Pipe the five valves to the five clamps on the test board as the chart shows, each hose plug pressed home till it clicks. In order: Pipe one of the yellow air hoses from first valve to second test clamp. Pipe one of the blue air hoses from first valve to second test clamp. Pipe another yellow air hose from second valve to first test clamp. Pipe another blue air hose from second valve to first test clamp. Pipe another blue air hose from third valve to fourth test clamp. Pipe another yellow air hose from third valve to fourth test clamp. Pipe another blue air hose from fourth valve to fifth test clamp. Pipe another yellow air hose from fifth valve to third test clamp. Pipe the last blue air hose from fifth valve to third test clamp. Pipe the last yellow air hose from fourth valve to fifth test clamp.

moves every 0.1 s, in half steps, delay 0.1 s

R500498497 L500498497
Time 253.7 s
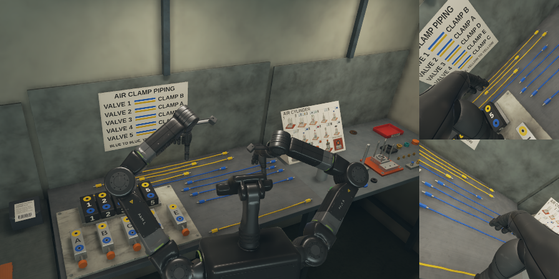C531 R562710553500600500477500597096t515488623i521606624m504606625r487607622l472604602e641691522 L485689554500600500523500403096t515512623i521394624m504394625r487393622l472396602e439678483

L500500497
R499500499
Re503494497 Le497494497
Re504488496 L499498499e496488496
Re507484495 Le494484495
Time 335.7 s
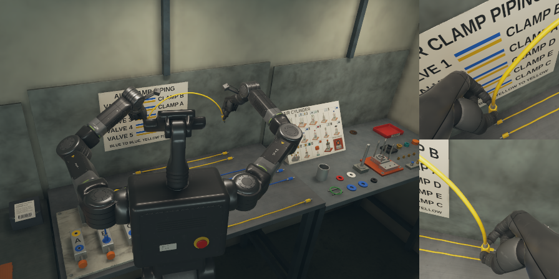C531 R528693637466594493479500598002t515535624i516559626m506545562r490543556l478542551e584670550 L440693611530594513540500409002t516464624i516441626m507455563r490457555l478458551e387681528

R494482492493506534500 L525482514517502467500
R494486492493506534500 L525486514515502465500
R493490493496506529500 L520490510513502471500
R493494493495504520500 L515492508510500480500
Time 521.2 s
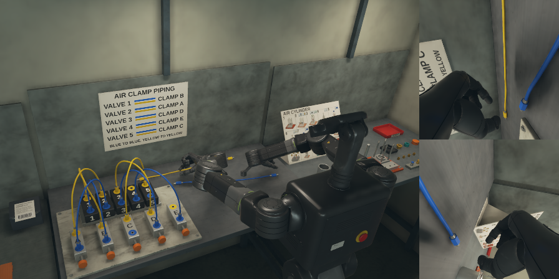C531 R596756629581556516481500598012t515528624i515566625m507543574r490540566l478539560e627687578 L480756607418556484519500402013t515472625i515433625m506457574r490460566l478461560e509696519

R501554499503492500500e510556495 L498554493e522532506
R501544499501494501500 L500546497e523530504
R503538497 L501542496e522530506
R500528497 L500528497501500501500
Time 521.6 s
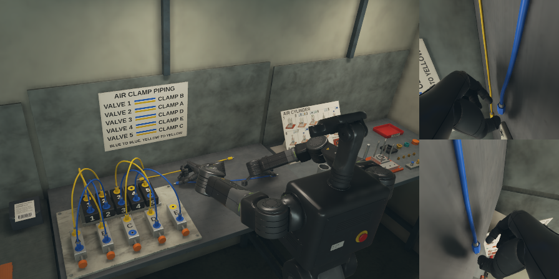C531 R596768629580556522475499597012t515528624i515566625m507543574r490540566l478539560e629698577 L479768606419556484520501402013t515472625i515433625m506457574r490460566l478461560e512703520

R501520499 L503520497
R501510499 L500512497
Rt502501500
Rt502506499i501495499m500500499r500500499l501501499 L500510497
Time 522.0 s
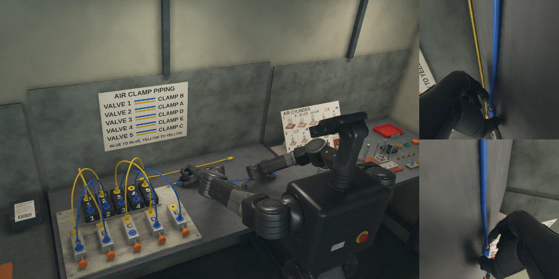C531 R596771629580556522474498597012t513528624i515566625m507543574r490540566l478539560e628701576 L479771606418555485520502402013t513472624i515433625m506457574r490460566l478461560e514706521

Rt503511498i502491498m500500497r500500497l501500497 Lt503501500i500501500
Rt503513497i502488497 Lt504501500
Rt503518494i503481494m500500497r500500497l501500497 L500508497t503495500i501505500
R503506494t504525489i505472488m500500497r500500497l501500497 L501506496t502495500
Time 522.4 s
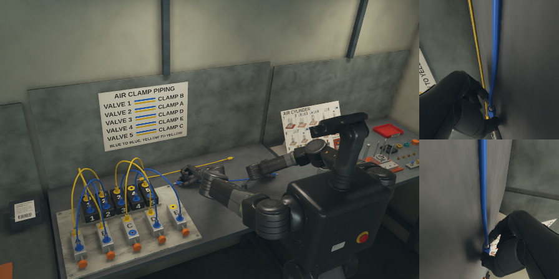C531 R596771629580556523474497597003t514536623i515564624m507544572r490540564l479539558e627701576 L479771606418555485520502402013t513473624i515433625m506457574r490460566l478461560e515706521

R503504494t504524489i505471487m500500497 L501504496i501505500
Ri506471487m500500497r500500497l500500498 Lt502495500i501506500
Rt504523489i505471487m500500497r500501497l500500498 L500502494t502495500i501507500
R501504493i505470486m500500497l500500498 Li501508499
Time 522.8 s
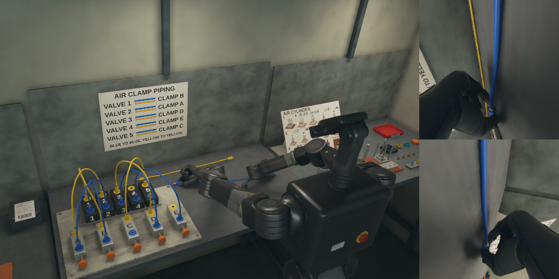C531 R596771629580556523474497597000t514539622i516562624m507544568r490540560l479539555e628701576 L479771606418555485520502402008t513469624i515435626m506457574r490460566l478461560e514706521

R503502494t505524489i506471487m500500497r500501498l500501498 Lt501495500i501510499
R501502496m500500497r500501498 Lt501499500i501507499
L501502496t502488496i503516495m500500498r500499499l501500499
R501500496m499501498l500501499 Lt503476490i505528488m500500497r500500497l501500497
